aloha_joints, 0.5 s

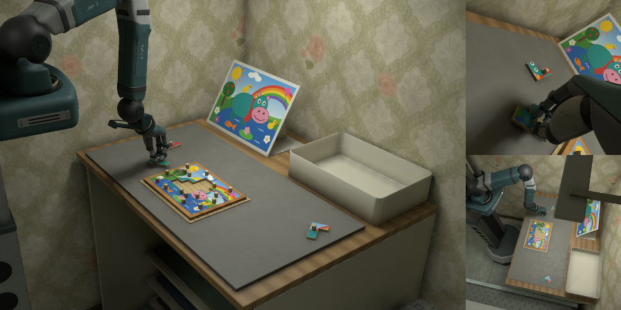R joints -25 68 121 -46 -8, 439 191 41, 4 -7 -100, 85 52 0, 3, tips 15 38 124, 22 59 126, 4 53 125. Torso joints 808. Camera -152 -1271 850, 46 77 -45, 86 -50 2
[-0.441, 1.180, 2.115, -0.804, -0.132, 0.03, 0.015, 0.038, 0.124, 0.022, 0.059, 0.126, 0.004, 0.053, 0.125, 0.808]

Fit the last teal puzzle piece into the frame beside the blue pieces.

[-0.216, 1.067, 2.285, -0.854, -0.049, 0.00, 0.015, 0.043, 0.124, 0.021, 0.055, 0.124, 0.004, 0.051, 0.125, 0.808]
